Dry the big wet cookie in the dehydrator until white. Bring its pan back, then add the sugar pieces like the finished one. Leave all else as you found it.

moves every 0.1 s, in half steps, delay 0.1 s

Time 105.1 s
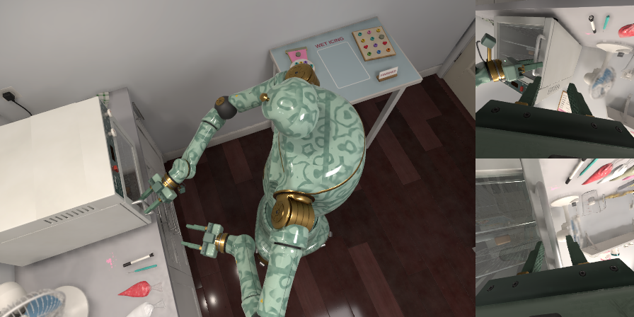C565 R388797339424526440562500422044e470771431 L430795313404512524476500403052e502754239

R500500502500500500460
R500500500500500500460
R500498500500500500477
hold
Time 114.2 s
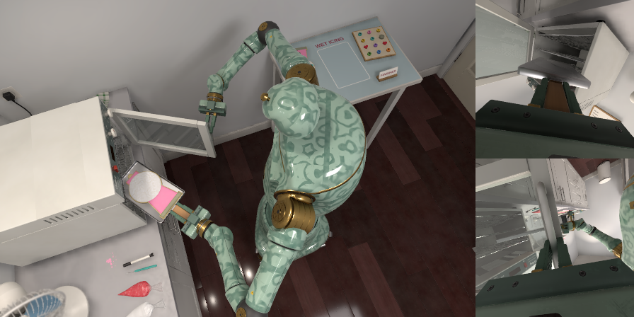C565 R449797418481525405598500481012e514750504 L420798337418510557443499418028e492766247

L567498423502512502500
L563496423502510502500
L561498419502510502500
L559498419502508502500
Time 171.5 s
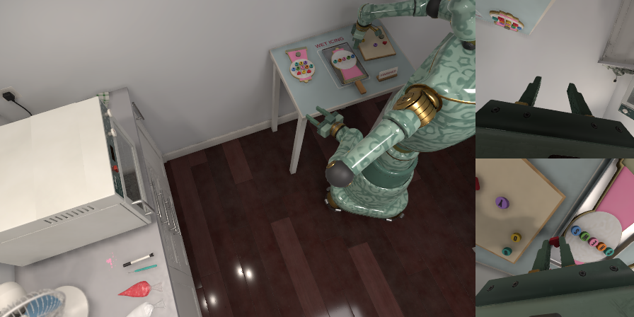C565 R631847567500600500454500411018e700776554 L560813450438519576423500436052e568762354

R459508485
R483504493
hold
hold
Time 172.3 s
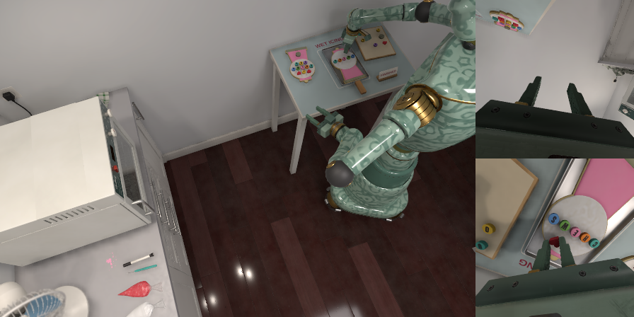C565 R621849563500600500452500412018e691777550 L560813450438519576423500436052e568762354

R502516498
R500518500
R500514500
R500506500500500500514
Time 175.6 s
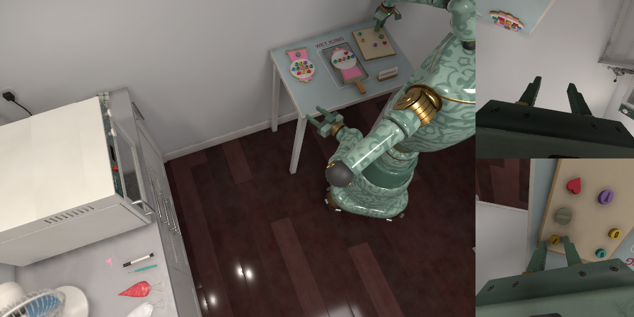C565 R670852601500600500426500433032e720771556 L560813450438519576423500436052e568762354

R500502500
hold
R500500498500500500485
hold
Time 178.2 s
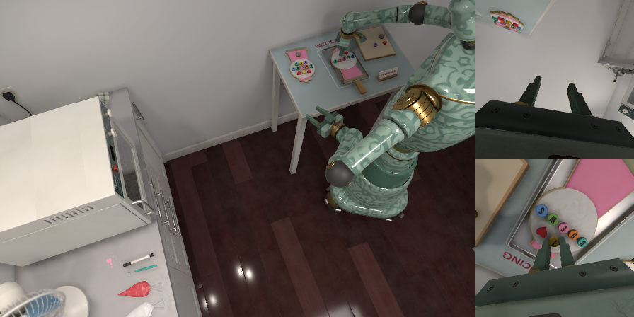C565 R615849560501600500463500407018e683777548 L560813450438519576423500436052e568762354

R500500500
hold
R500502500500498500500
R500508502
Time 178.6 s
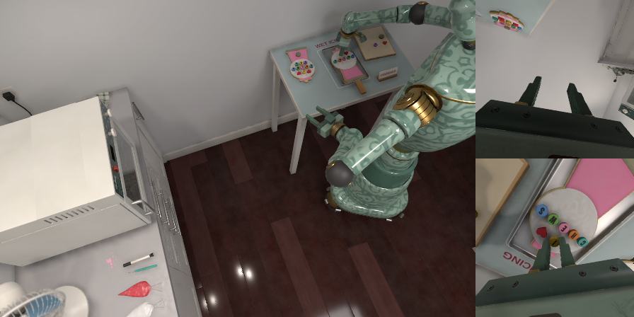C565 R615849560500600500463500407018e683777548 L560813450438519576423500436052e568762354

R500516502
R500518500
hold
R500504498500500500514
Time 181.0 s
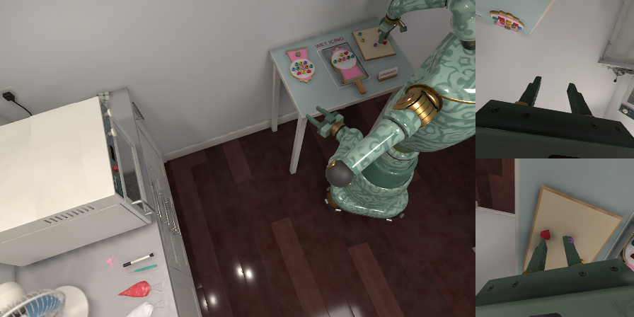C565 R672848578500600500427500432032e734767555 L560813450438519576423500437052e568762354

R520504506
hold
hold
hold
R498508498498502500500
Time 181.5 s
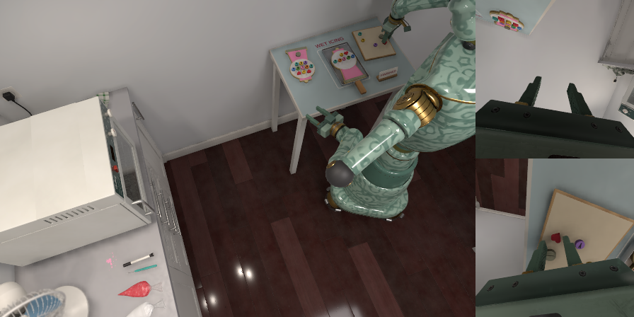C565 R675849579500600500427500432032e737765554 L560813450438519576423500436052e568762354

R498516496
R498518496
R500514498
R500508500
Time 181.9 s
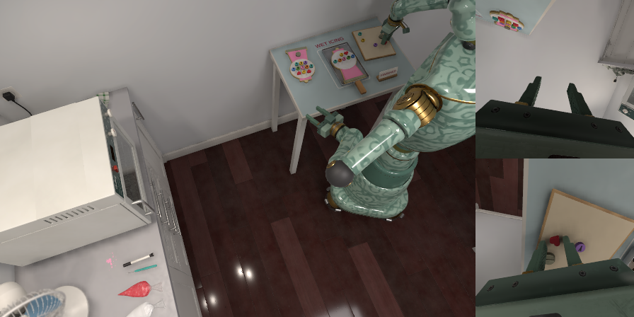C565 R675852578500600499426499432032e736767554 L560813450438519576423500436052e568762354

hold
R500500500
R500500500500502500485
hold
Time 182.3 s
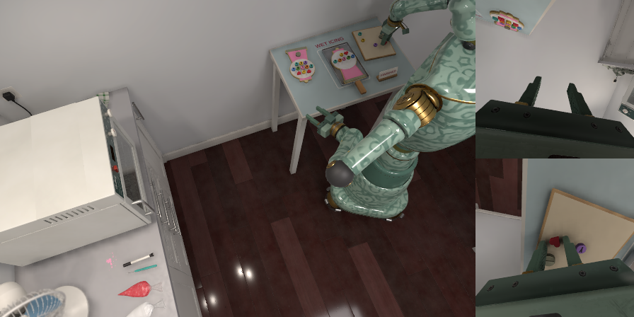C565 R675853578500600499426499432032e736767554 L560813450438519576423500436052e568762354

hold
R500498498500498500497
R498494498
R486474495
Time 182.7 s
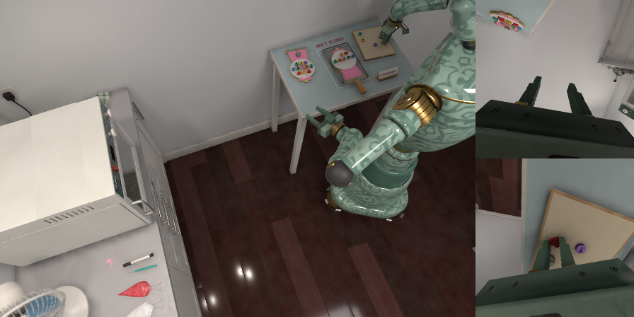C565 R675852578500600499426499432018e736767554 L560813450438519576423500436052e568762354

R467456491
R433462480500494500500
R406482472500484500500
R394494469500480498500
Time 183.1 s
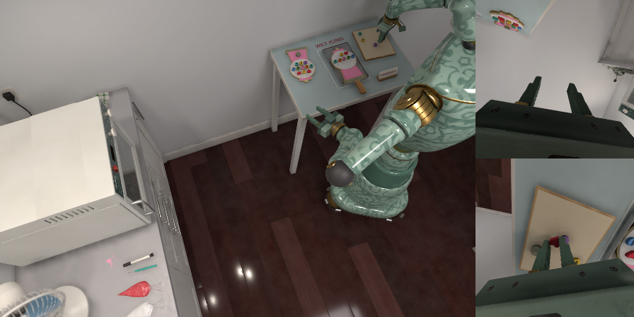C565 R665846575500600499428499430018e733767555 L560813450438519576423500436052e568762354

R392496471500480500500
R392498469500480500500
R392500469502478500500
R392500469502478500500
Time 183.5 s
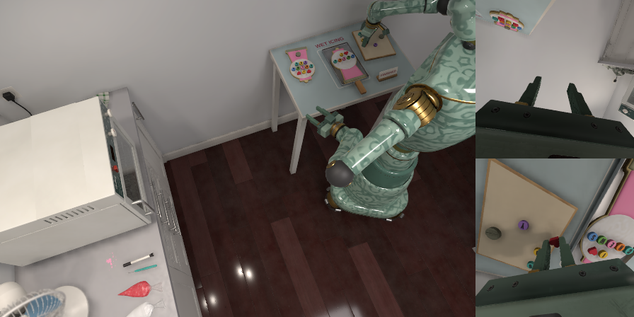C565 R640846568501600499441500419018e708774555 L560813450438519576423500436052e568762354

R392500469500480502500
R392504469500482502500
R396510469502486500500
R414514475502492500500
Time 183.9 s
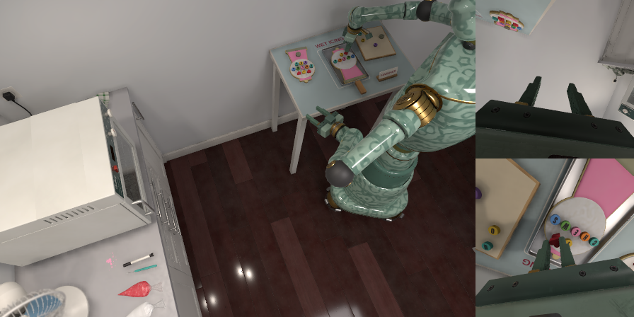C565 R620847562500600499452499413018e692776551 L560813450438519576423500436052e568762354

R433514480
R465508489
R490502497
hold
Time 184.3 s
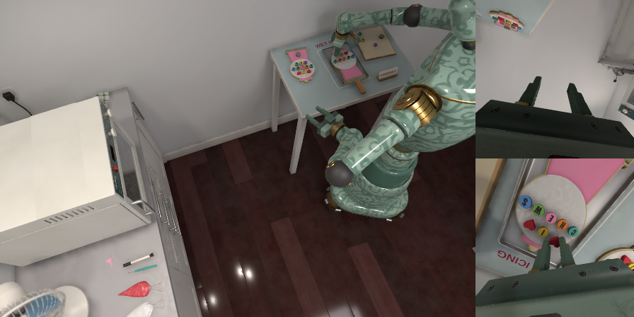C565 R608849559501600500454500411018e676777544 L560813450438519576423500436052e568762354

hold
hold
hold
R500504500
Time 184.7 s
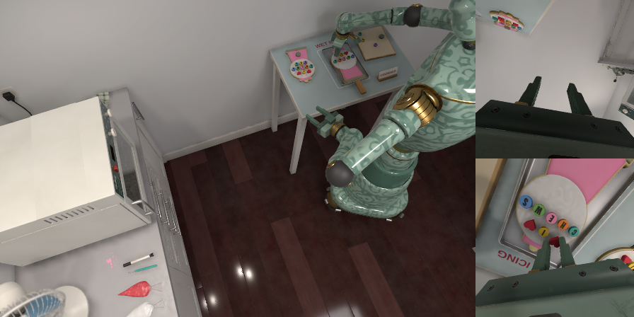C565 R608849559500600500454500411018e677777544 L560813450438519576423500436052e568762354

R500508500
R500514498
R500518500
R502514500
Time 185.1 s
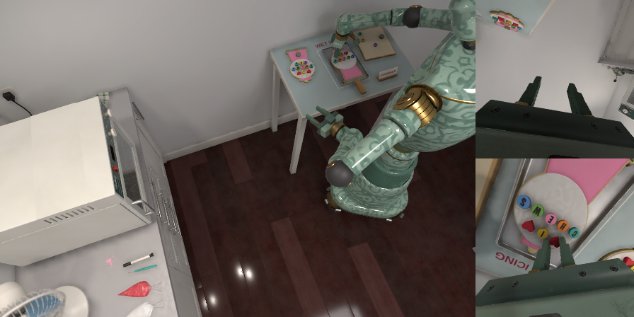C565 R608851559500600500454500411018e676777544 L560813450438519576423500436052e568762354

R500506500500500500514
hold
hold
hold
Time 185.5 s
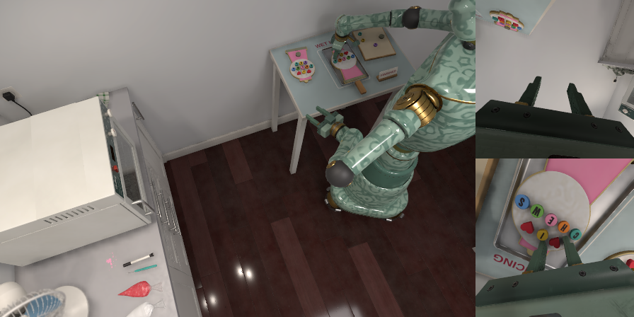C565 R608853559501600500453500411032e676778543 L560813450438519576423500436052e568762354

R500496498
R502484500
R506470502
R527466508
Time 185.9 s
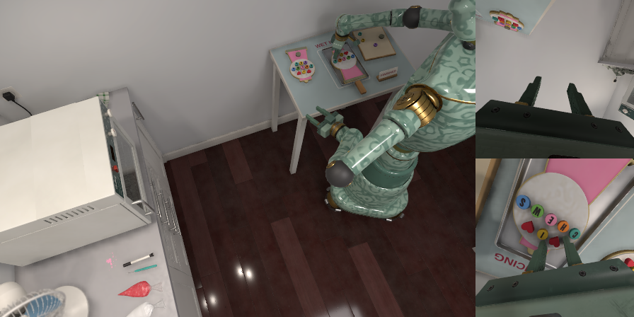C565 R608851559500600500454500411032e676778543 L560813450438519576423500436052e568762354

R557472515500498500500e565488539
R582484523500496500500
R596494528498494500500
R602500529498492500500
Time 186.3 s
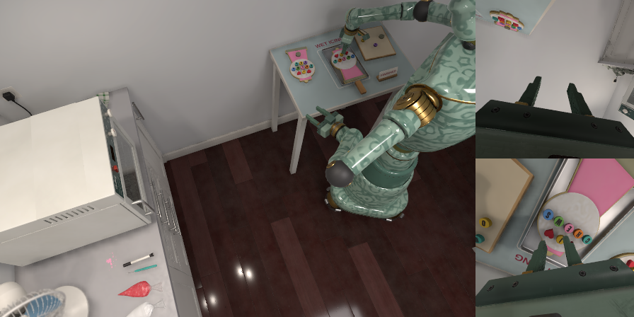C565 R621846563500600500455500411032e688776550 L560813450438519576423500437052e568762354

R602502527500492500500
R602502527500492500500
R602502529500494500500
R602506531498494500500
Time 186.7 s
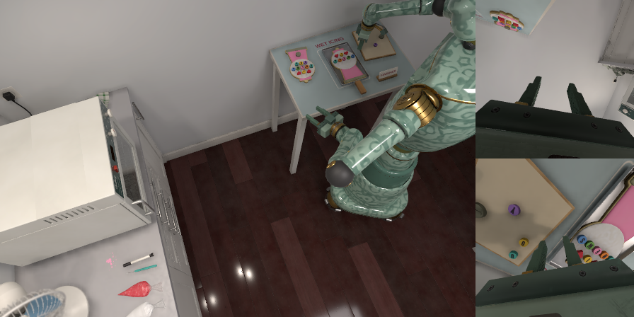C565 R642846569499600500460500408032e709774555 L560813450438519576423500437052e568762354

R596510528
R580512523500498500500
R561512515
R533506509
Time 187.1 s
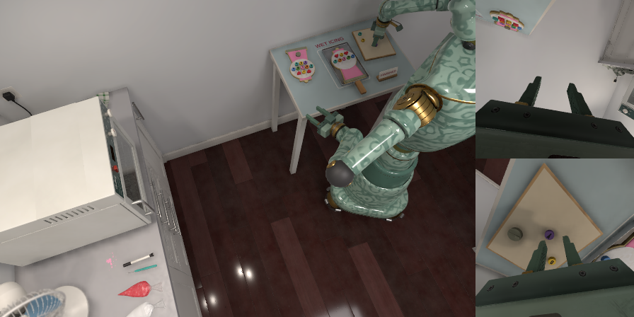C565 R661848574499600500463500407032e726770555 L560813450438519576423500437052e568762354

hold
R500500500
R500500500
R502502500
R502508498
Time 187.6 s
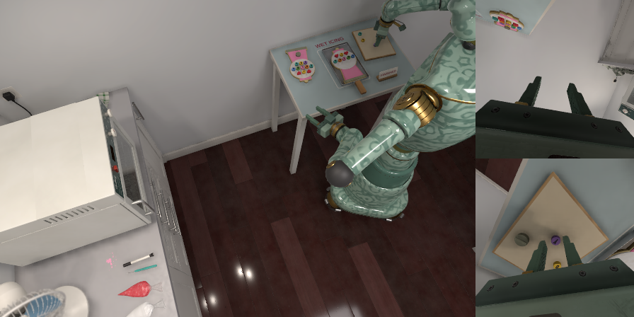C565 R663849575499600500463500407032e729769555 L560813450438519576423500436052e568762354

R500518496500502498500
R500520498
R500516498
R500508500
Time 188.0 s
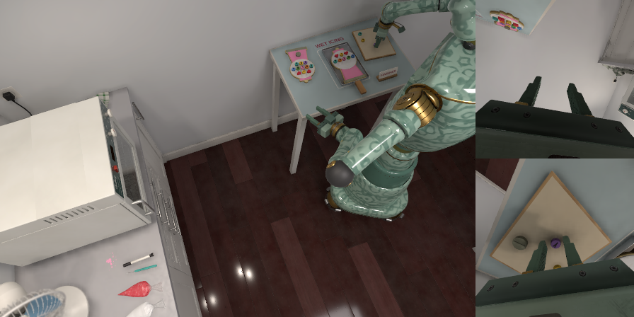C565 R663852574500600500462500408032e728771554 L560813450438519576423500436052e568762354

hold
R500500500
R500500500500500500485
hold
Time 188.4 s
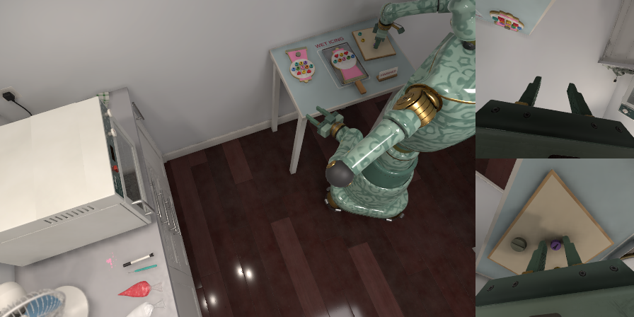C565 R663853574500600500462500408032e728771554 L560813450438519576423500436052e568762354

hold
R500498500500500500497
hold
hold
R498496498
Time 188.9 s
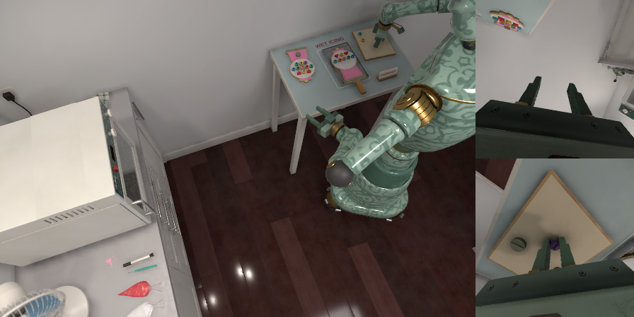C565 R663853574500600500462500407018e727771554 L560813450438519576423500436052e568762354

R489476491
R472456480
R443462461
R420482447
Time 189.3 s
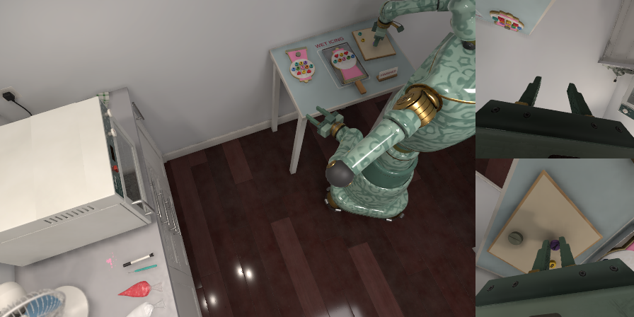C565 R659847572500600500462500408018e727770555 L560813450438519576423500436052e568762354

R409494438
R407498438
R407500438500498500500
R407502440
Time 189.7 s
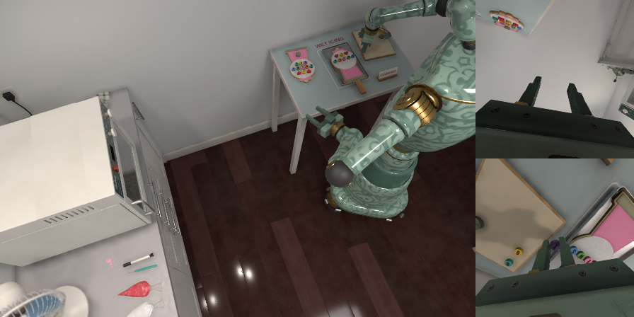C565 R640846559500600500462500408018e713774555 L560813450438519576423500436052e568762354

R407506440
R411512440
R426514450
R445514461
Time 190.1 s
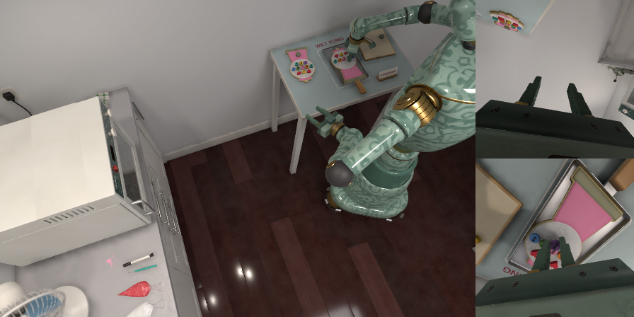C565 R619849545501600500463500407018e690780549 L560813450438519576423500436052e568762354

R470508479
hold
hold
hold
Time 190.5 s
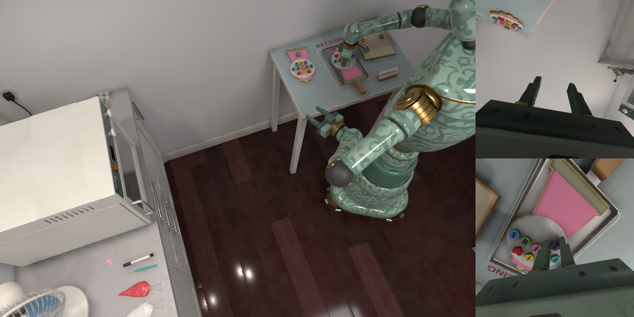C565 R615850543501600500463500407018e686780546 L560813450438519576423500436052e568762354

hold
R498500500
R498502502
R498510502
R500516502
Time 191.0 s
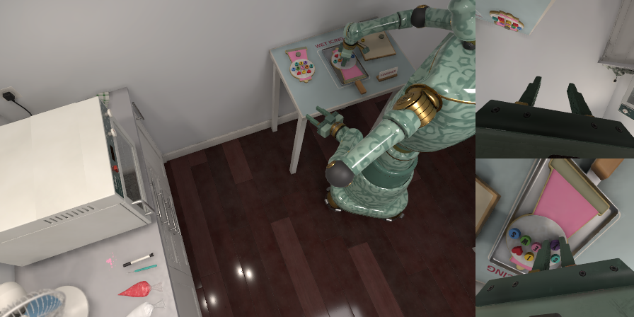C565 R615850543500600500463500407018e686780546 L560813450438519576423500436052e568762354

R502514500
R502506500500502500514
R500502498
R500502498500500500500
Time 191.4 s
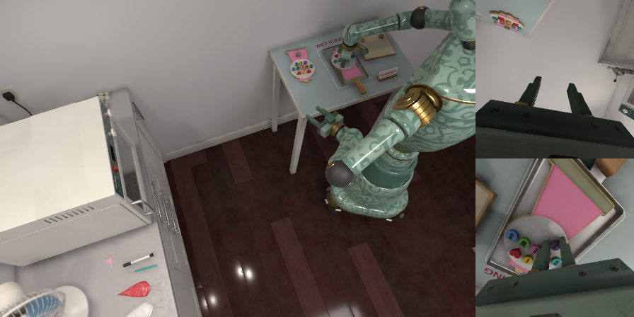C565 R615853543500600500462500408032e685782545 L560813450438519576423500436052e568762354

hold
R502496500
R502482500
R504470504
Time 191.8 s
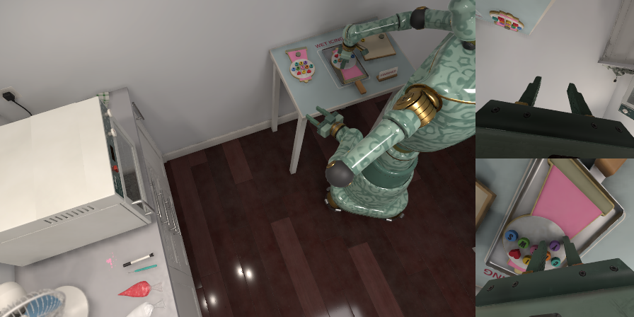C565 R615853543500600500462500407032e685782545 L560813450438519576423500436052e568762354

R516468519
R533472541500498500500
R549482560500494500500
R558492571500488500500
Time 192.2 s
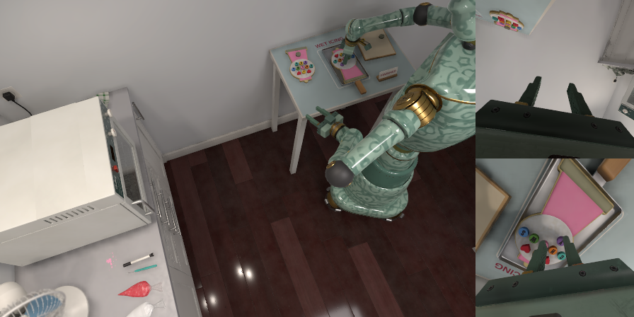C565 R620846549500600500463500407032e692778550 L560813450438519576423500437052e568762354

R562498573500486500500
R562498575500488500500
R562500575500488500500
R562502575500488500500
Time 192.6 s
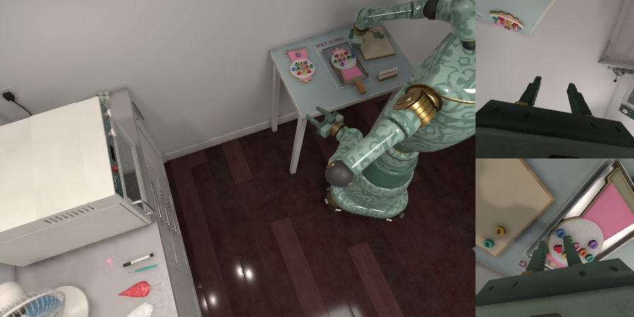C565 R631846563500600500471500404032e701776553 L560813450438519576423500437052e568762354

R562508575500490500500
R558510573502494500500
R547512560502496500500
R537510543
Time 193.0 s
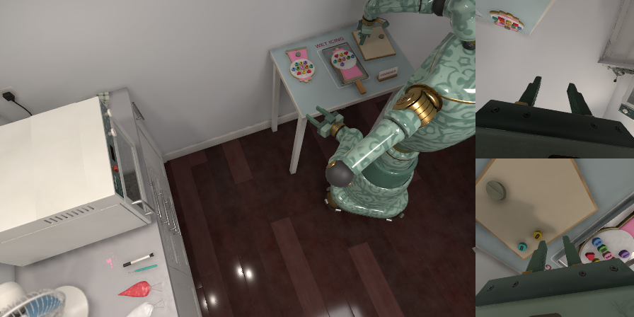C565 R644847578500600500478500402032e710774555 L560813450438519576423500437052e568762354

R520508522
R507502509
hold
hold
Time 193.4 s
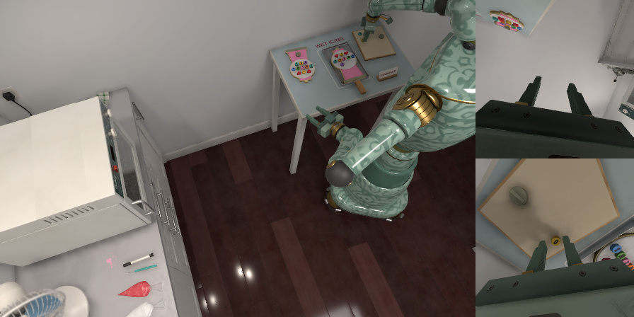C565 R649849584500600500479500402032e712774555 L560813450438519576423500436052e568762354

R498508498
R498518498
R500520498
R500516498
R500510498
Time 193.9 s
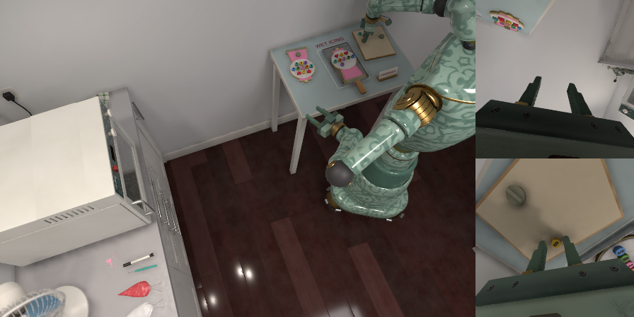C565 R648852584500600500479500402032e711775555 L560813450438519576423500436052e568762354

hold
hold
R500498500500500500485
hold
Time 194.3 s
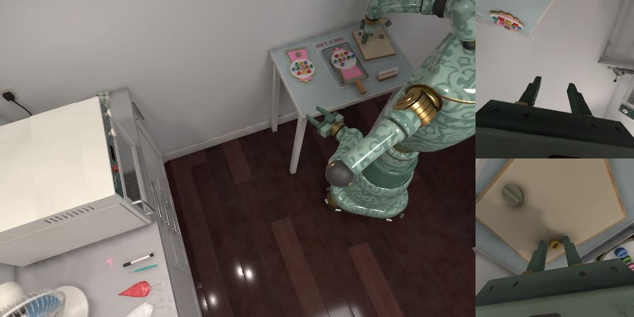C565 R648853584500600500479500402032e710775554 L560813450438519576423500436052e568762354

hold
R502500500500500500497
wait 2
R498496498500500500496
R495478490500500500508
R488460479
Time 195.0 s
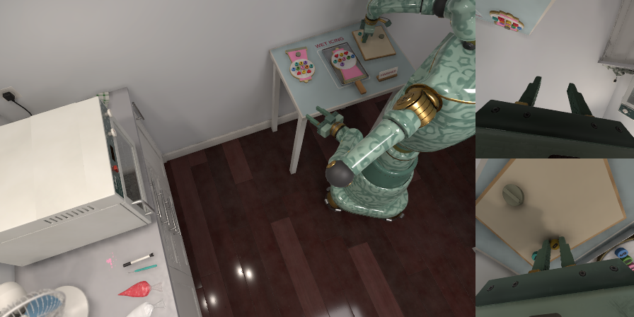C565 R648853584500600500479500402018e710775554 L560813450438519576423500436052e568762354

R469462457500504500500
R453478436498508500500
R446492423498512500500
R444498421500514500500
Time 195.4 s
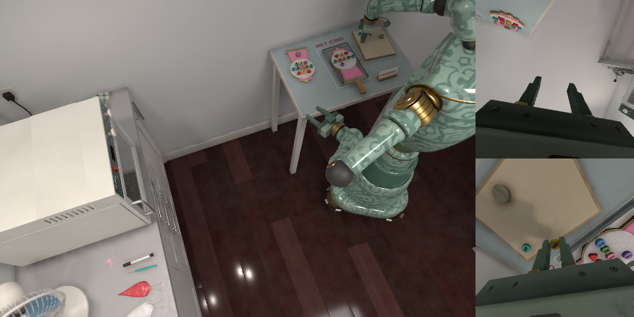C565 R642846576500600500476500403018e710774555 L560813450438519576423500436052e568762354

R446500421500516500500
R446502421500514500500
R446506423500510500500
R448510427498506500500
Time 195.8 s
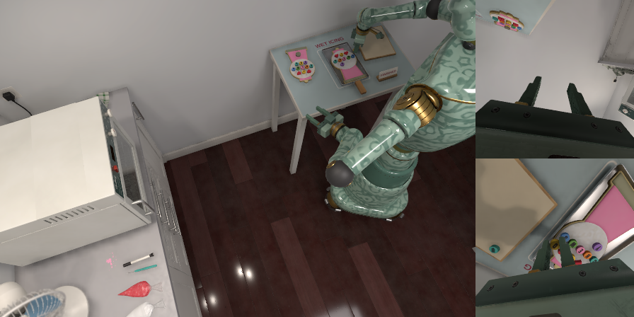C565 R631846559500600500466500406018e701777553 L560813450438519576423500436052e568762354

R455512438
R468512455500502500500
R484506477
hold
